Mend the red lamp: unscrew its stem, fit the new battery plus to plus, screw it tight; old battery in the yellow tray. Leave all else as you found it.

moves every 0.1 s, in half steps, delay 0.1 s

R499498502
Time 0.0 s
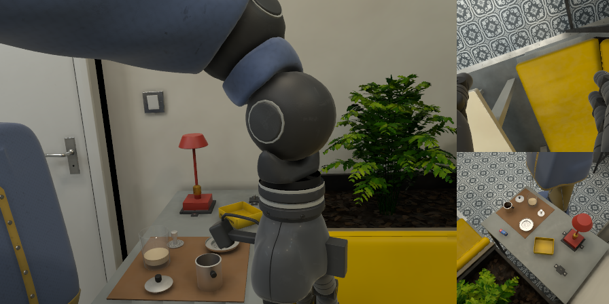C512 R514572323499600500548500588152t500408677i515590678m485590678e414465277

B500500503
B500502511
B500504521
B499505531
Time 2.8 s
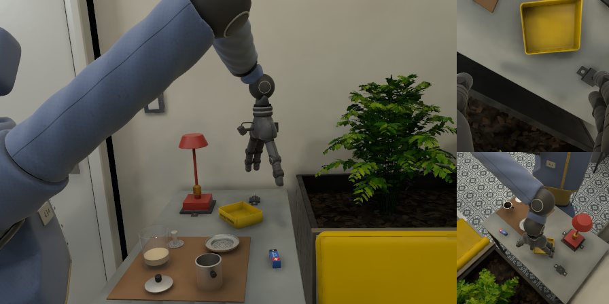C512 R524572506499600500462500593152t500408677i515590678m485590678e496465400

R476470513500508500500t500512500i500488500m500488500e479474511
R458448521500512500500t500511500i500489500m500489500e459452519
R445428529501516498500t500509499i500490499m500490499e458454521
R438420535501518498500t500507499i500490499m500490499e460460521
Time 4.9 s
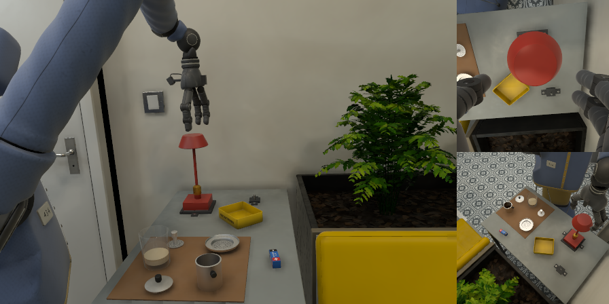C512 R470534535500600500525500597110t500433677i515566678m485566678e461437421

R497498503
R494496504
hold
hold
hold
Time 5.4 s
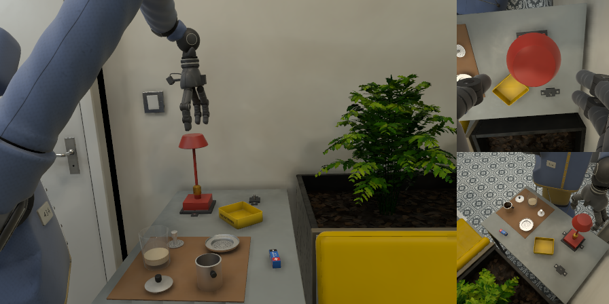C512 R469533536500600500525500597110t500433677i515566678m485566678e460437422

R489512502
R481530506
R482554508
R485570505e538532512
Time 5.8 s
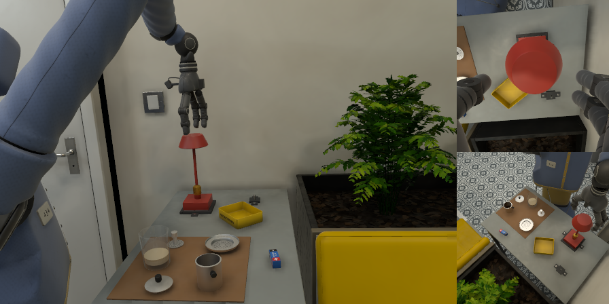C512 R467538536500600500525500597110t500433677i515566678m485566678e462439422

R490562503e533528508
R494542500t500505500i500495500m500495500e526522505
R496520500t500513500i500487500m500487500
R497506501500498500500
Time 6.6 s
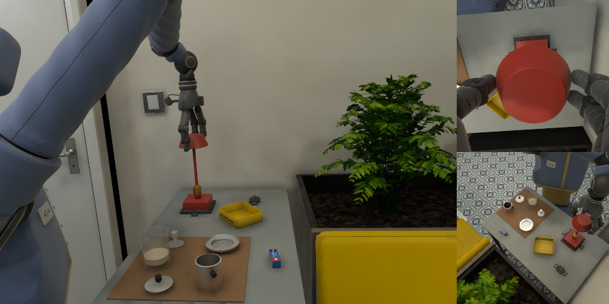C512 R466550536500600500524500597093t500442677i515558678m485558678e469445424

R497498501500494500500t500526497i500479498m500478498
R497498501501464498500t500527497i500478498m500477498
R497498501501430498500e477482500
R497498501500410500500m500478498
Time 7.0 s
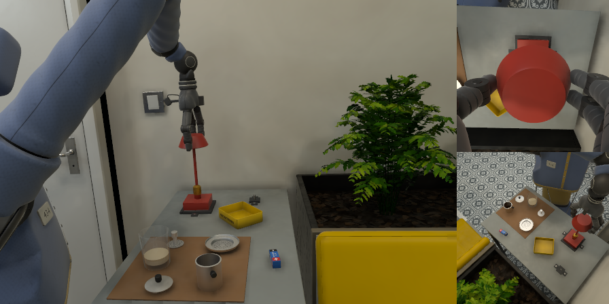C512 R466550536500600500506500600091t500443677i515556678m485557678e468444424

R497498501500404500500e466474500
R497500503501400498500
R495498502501398498500e461474503
R496498500500396500500
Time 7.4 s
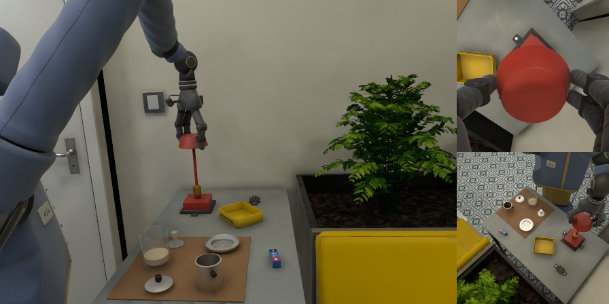C512 R466550536500600500437500578091t500443677i515556678m485556678e460438424

R496500500500396500500e458476504
R497500501501396498500
R495500502501396498500
R495500502500396500500e455480507
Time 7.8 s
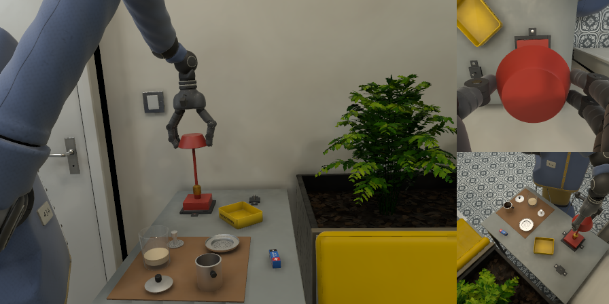C512 R466550537500600500400500510091t500443677i515556678m485556678e450432424

R497500501498396499500
R496500500501394498500
R495500502501394498500t500526497i500480499m500480499e456482509
R496500500500392500500
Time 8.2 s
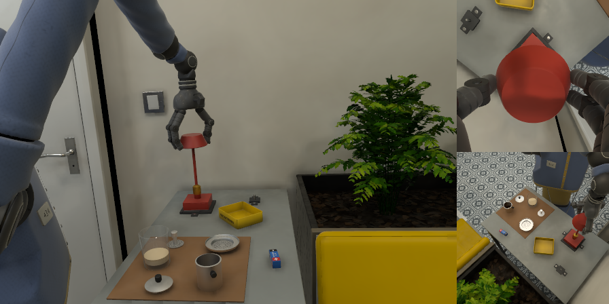C512 R466550537500600500424500435091t500443677i515556678m485556678e440427425

R496500500500392500500e450484515
R497500501501392498500
R496500500501392498500
R496500500501390498500
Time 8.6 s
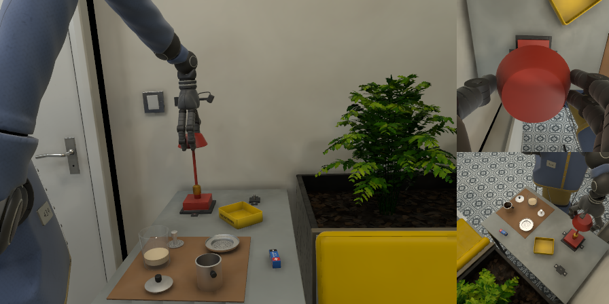C512 R466550537500600499497499400091t500443677i515556678m485556678e427423429

R496500500503390499500e450494520
R496500500502392501500
R496500500500392500500
R496500500502392501500e456500526
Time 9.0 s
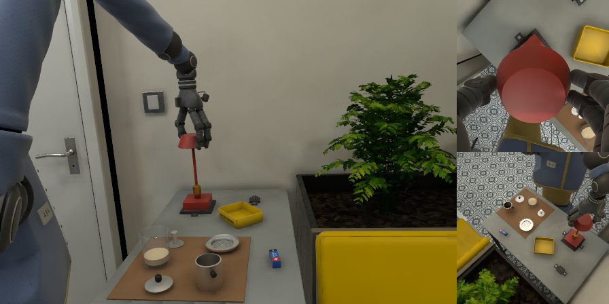C512 R466550537501600499572499431091t500443677i515556678m485557678e416421433

R496500500502392501500
R496500500502396501500t500515499i500489500m500488500e476502519
R496500500500408500500t500501500i500499500m500499500e515502499
R497502501500430500500t500498500i500501500m500501500e535500487
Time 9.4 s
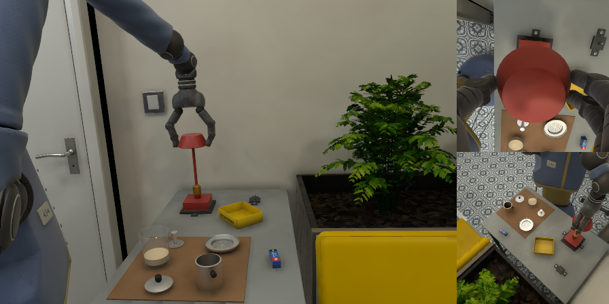C512 R466550537501600500600499495091t500443677i515557678m485557678e405421439

R498502499502464501500t500497500i500502500m500502500
R497500501502504501500t500496500i500503500m500503500e535502487
R497500503499546502500t500492500i500506500m500506500e578506467
R497500501499578502500i500507500m500507500e606512460
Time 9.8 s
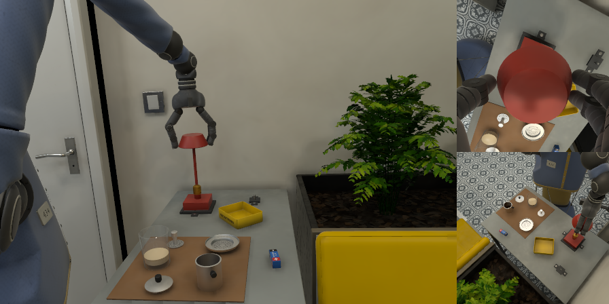C512 R466550537501600500598499519099t500439677i515561678m485561678e410421435

R501498498500598500500i500507500m500506500
R498496499500608500500i500503500m500502500
R493498502500610500500i500499500m500499500
R496498500500608500500i500498500
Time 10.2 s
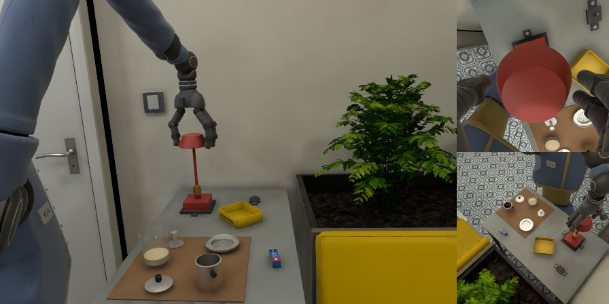C512 R466550537500600500585500447111t500433677i515567678m485567678e429423428

R499498502500608500500
R499498502500608500500
R497500501499606502500
R497498501500604500500e546524498
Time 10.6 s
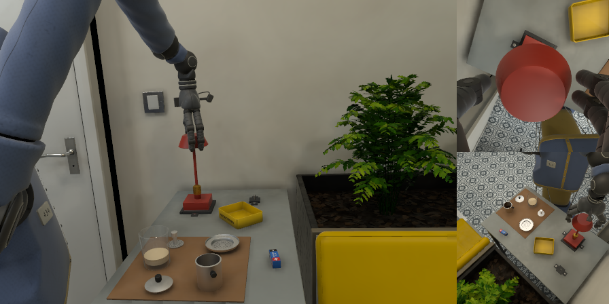C512 R466550537500600500518500402110t500433677i515566678m485566678e441427425

R497498501500604500500
R496498500500604500500
R497498501499604502500e544524503
R497498501499602502500
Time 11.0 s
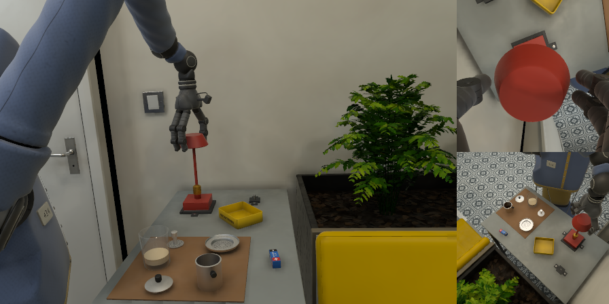C512 R466550536500600500442500418110t500433677i515566678m485566678e452433423

R497498501500602500500
R497498501500602500500
R497498501500596500500e535528509
R497500501499588502500
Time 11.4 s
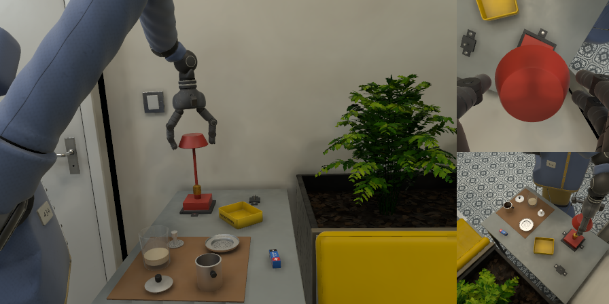C512 R466550537500600501402500483110t500433677i515566678m485566678e462439423

R497498503499588502500e516516508
R497498501500592500500
R496498500500596500500e527522508
R497500501500598500500
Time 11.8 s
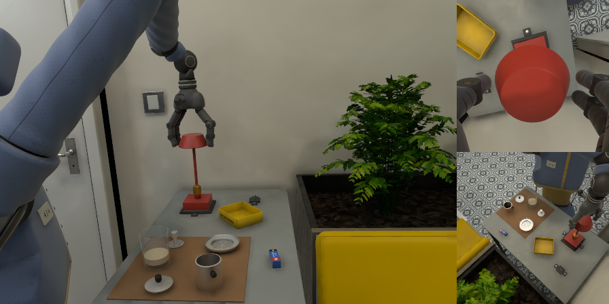C512 R466550537500600500413500550110t500433677i515566678m485566678e467443424

R499500502500598500500
R497498501500600500500e531530507
R498498499499600502500
R496498500500594500500e505506504
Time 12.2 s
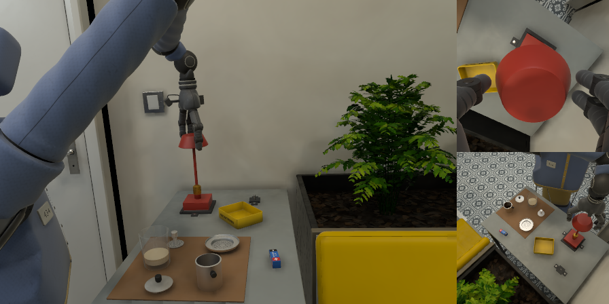C512 R466550537500600500471500596110t500433677i515566678m485566678e474449425

R495500502500586500500t500501500i500499500m500498500e477480498
R495496502500560500500t500509500i500490500m500490500e474476497
R497498501500526500500t500511500i500488500m500488500
Rt500510500i500489500m500489500
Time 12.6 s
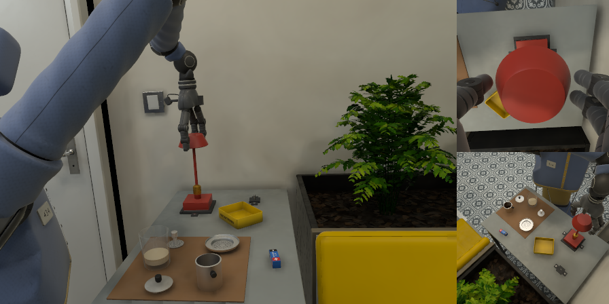C512 R466550537500600500524500597100t500438677i515561678m485561678e472447425

R500500500t500498500i500495500m500499500
Rt500501500i500496500m500495500
Rt500512500i500488500m500488500
R498500499500498500500t500524499i500482499m500481499
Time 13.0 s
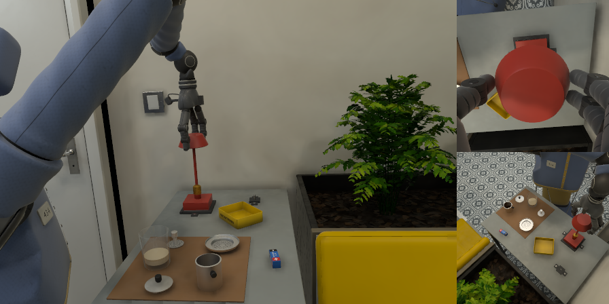C512 R466550537500600500525500597094t500439677i515556678m485556678e472447425

R498500499500474500500i500481499m500481499
R497500501500440500500t500527497i500477498m500477498e482484498
R497500501501416498500
R496500500501404498500
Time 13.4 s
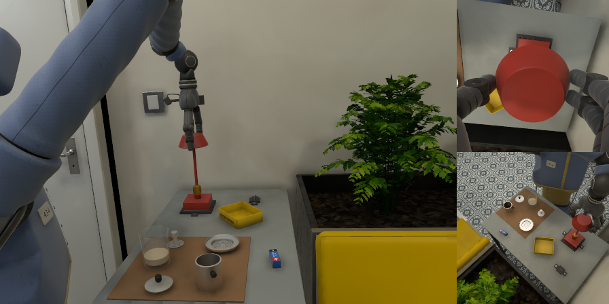C512 R466550537500600500496500600091t500442677i515555678m485555678e470445424

R496500500500398500500e467474498
R497500501498396499500
R496500500501396498500
R497500501501396498500t500525497i500478498m500478498e460474498
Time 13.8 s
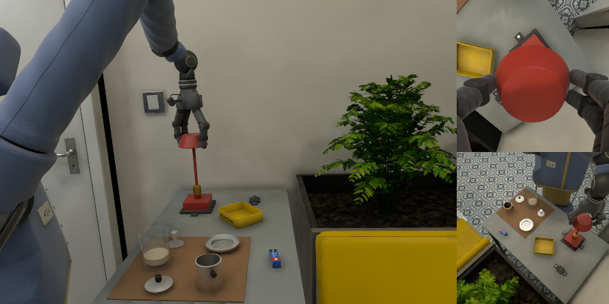C512 R466550537500600500427500569091t500442677i515555678m485555678e462439424

R497500501499396497500
R496500500499396497500e453474506
R497500501498396499500
R497500501499396497500t500524498i500480498m500480498e452476508
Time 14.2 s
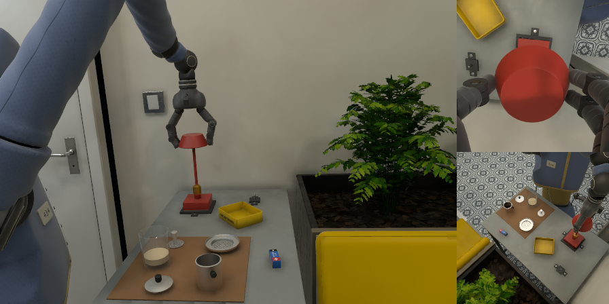C512 R466550536500600500400500496091t500441677i515555678m485555678e453433424

R495500502501396498500t500523498i500481498m500481498
R495500502501392498500e450478509
R497500503501390498500
R495500502501392498500i500482499m500482499e446480512
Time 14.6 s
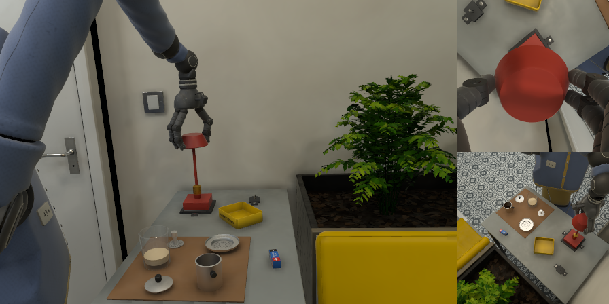C512 R466550536500600499434499425091t500441677i515554678m485554678e442428425

R495500502501392498500
R495500502501390498500
R495502502503390499500e451488516
R497502503503392499500
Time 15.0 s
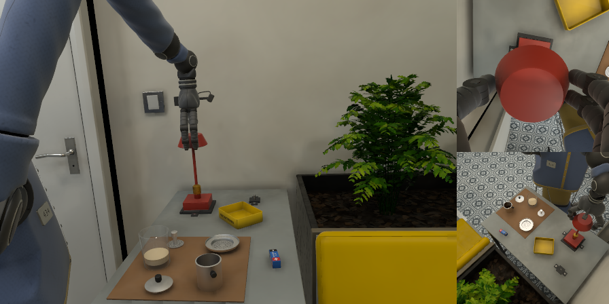C512 R466550536500600499501499400091t500441677i515554678m485554678e430424428

R495502502503392499500
R495502502502390501500
R495502502502390501500e453496523
R495502502502390501500
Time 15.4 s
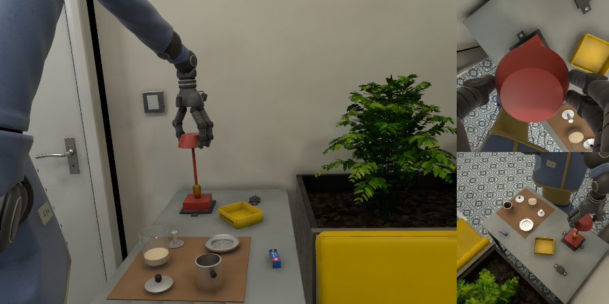C512 R466550537501600499581499442091t500441677i515555678m485554678e418421432

R493502502502394501500t500516499i500487499m500487499
R496502500502404501500t500504500i500496500m500496500e501502503
R496502500500420500500t500499500i500501500m500501500e535502485
R498502499499454502500t500497500i500502500m500502500
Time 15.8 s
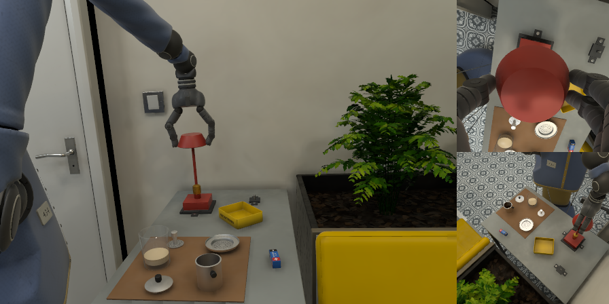C512 R466550537501600500599499514092t500441676i515556678m485556678e409421436

R496502500501490503500t500496500i500502500m500502500e527504491
R495502502502534501500t500495500i500504500m500504500e563508474
R496500500500572500500t500494500i500508500m500508500e606516462
R500500500499594502500i500508500m500508500
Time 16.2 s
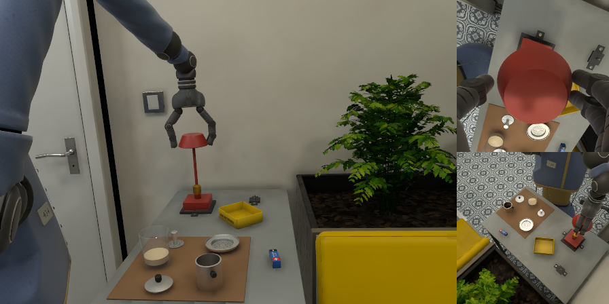C512 R466550537501600500600499509102t500436676i515561678m485561678e417421432

R500498500499606502500i500505500
R496496500500610500500i500501500m500501500
R494496500500610500500i500499500
R496498500500608500500m500498500
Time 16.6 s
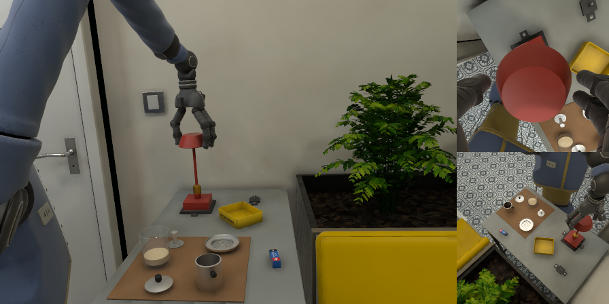C512 R466550537500600500582500443111t500433677i515567678m485567678e434425426

R499500502500608500500
R499500502500608500500
R497498501500604500500e547524500
R497498501500602500500
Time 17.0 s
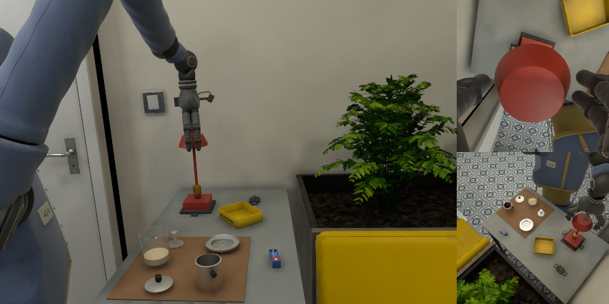C512 R466550536500600500504500400110t500433677i515566678m485566678e447430424

R495496502500604500500
R497498503499604502500e545528504
R497500501499602502500
R497500501500602500500
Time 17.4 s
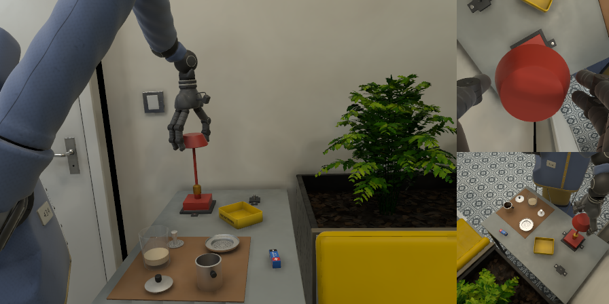C512 R466550537500600500431500427110t500433677i515566678m485566678e457436423

R497498501500604500500e538530506
R497498501500598500500e526520505
R497498501500590500500e517516506
R496498500500586500500
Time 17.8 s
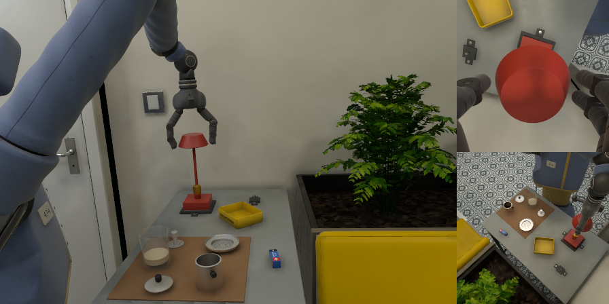C512 R466550536500600500400500495110t500433677i515566678m485566678e465441423

R497498501500590500500e530526507
R499498502499596502500
R497500501499598502500e533530508
R497500501500598500500
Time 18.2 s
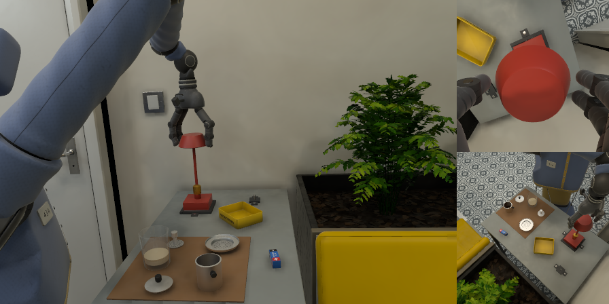C512 R466550537500600500415500553110t500433677i515566678m485566678e471446424

R496498500500598500500e528528506
R497498501500600500500
R497498501500596500500e511510504
R497500501500590500500e480478497
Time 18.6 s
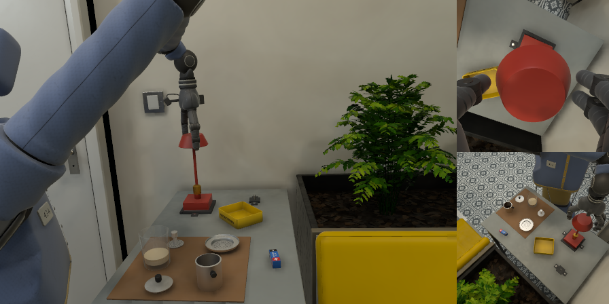C512 R466550537500600500484500599110t500433677i515566678m485566678e477452426

R496498500500570500500t500507500i500492500m500491500e474476495
R494498500500536500500t500512500i500488500m500487500
Ri500488500
Rt500507500i500495500m500499500
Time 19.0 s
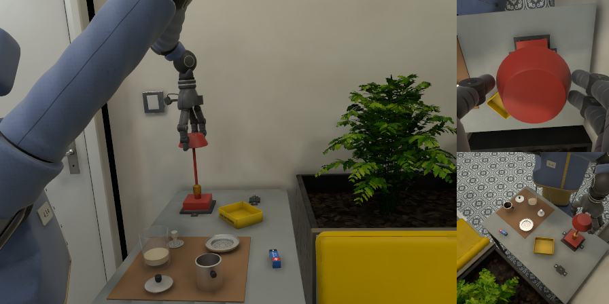C512 R465550537500600500525500597095t500440677i515558678m485558678e474449425

Rt500498500m500496500
Rt500508500i500490500m500488500
Rt500518499i500482499m500480499
R499500502500484500500t500523499i500481499m500480499
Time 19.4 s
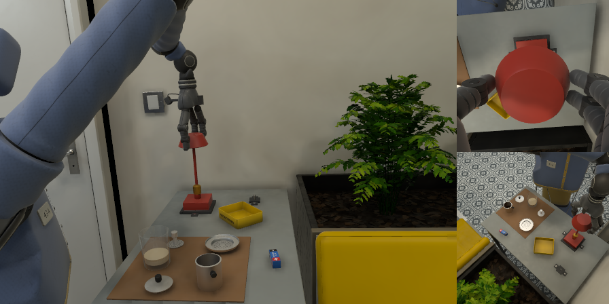C512 R466550537500600500525500597093t500440677i515556678m485556678e474449425

R499500502500450500500t500527497i500478498m500477498e488488498
R498500499500422500500
R496500499501406498500i500479498e474476495
R497500501501400498500t500524498i500480498m500479498
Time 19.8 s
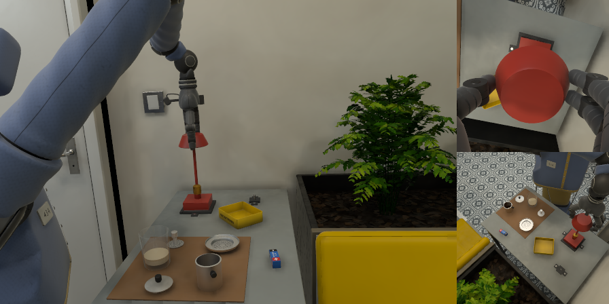C512 R466550537500600500483500599091t500441676i515555678m485555678e471446425

R497500501500400500500t500523498e467472498
R497500501498400499500i500481499
R497500501501396498500m500480499
R497500501501396498500t500522499e462476499
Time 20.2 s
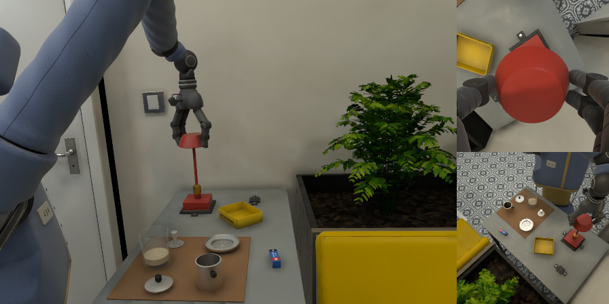C512 R466550537500600500420500560091t500441676i515555678m485555678e463440424

R497500501501396498500
R497500503499394497500e454474504
R497500501498394499500
R497500503499396497500e453474506
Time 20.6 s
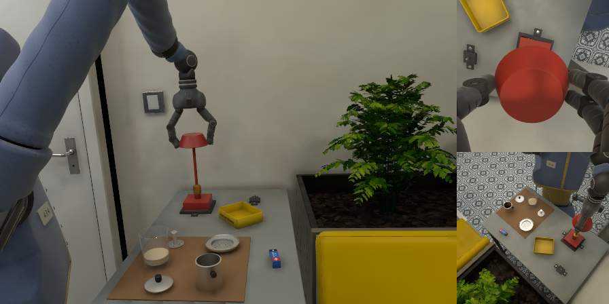C512 R466550536500600500401500484091t500441677i515554678m485554678e454434424

R497500503501396498500
R495500502501396498500e450478507
R495500502501394498500
R495500502501392498500
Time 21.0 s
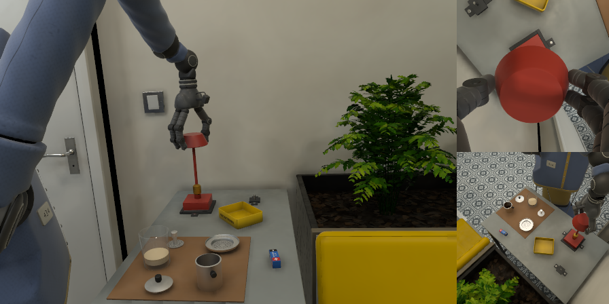C512 R466550536500600499442499418091t500441677i515554678m485554678e443429425

R497500503501392498500e448482513
R495502502501392498500
R492500504501390498500
R495502502500390500500e451488518
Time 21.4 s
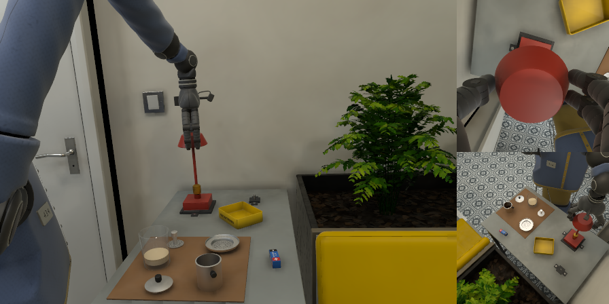C512 R466549536500600499521499402091t500441677i515554678m485554678e431424427

R495502502502390501500
R495502502502390501500
R496502500502392501500e452494521
R494502500502392501500t500522499i500483499m500482499
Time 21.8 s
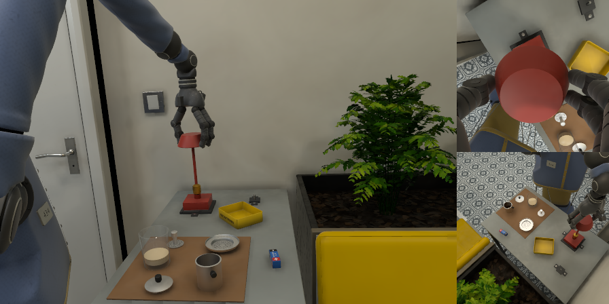C512 R466549537501600499581499442091t500441677i515554678m485554678e420422431

R494502500500398500500t500510500i500492500m500491500e481500510
R494502500500410500500t500499500i500500501m500500501e521502495
R496502499501436503500t500498500i500501500m500501500e535502487
R498502499501470503500t500497500i500502500m500502500
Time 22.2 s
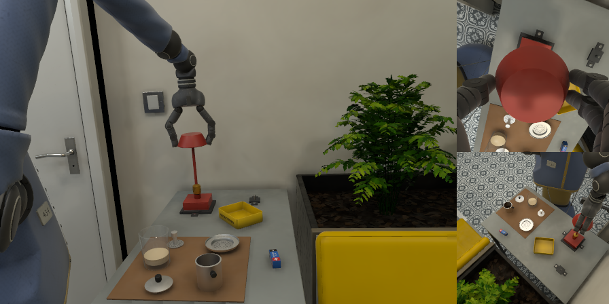C512 R466549537501600500598499520094t500440677i515556679m485557678e414421434

R496502500500512500500t500496500i500502500m500503500e541508487
R495502502500554500500t500492500i500508500m500509500e590516469
R498500499499584502500t500495500i500509500m500509500e608524467
R501500498499602502500i500508499m500507500
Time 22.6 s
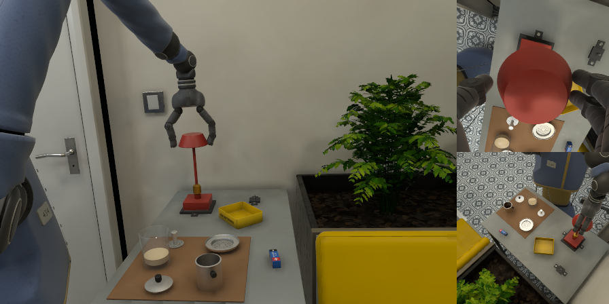C512 R466550537501600500600499501106t500434677i515562679m485563678e424422429

R496498499500610500500i500502500m500501500
R493496502500610500500
R495496502500608500500i500498500m500498500
R497498501500606500500
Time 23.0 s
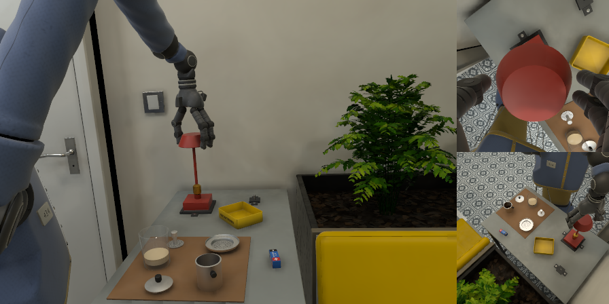C512 R466550537500600500569500427111t500433677i515567678m485567678e439427425

R499500502500604500500
R499498502500602500500e547524500
R497498501499602502500
R496498500499604502500
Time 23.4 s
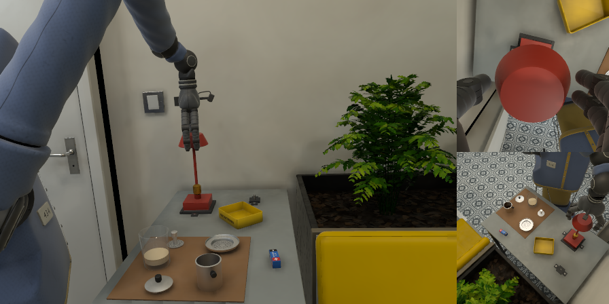C512 R466550536500600500496500400110t500433677i515565678m485566678e451432424

R497500501500604500500e541528504
R497498501500604500500
R496498500500600500500
R497498501500594500500e533524508
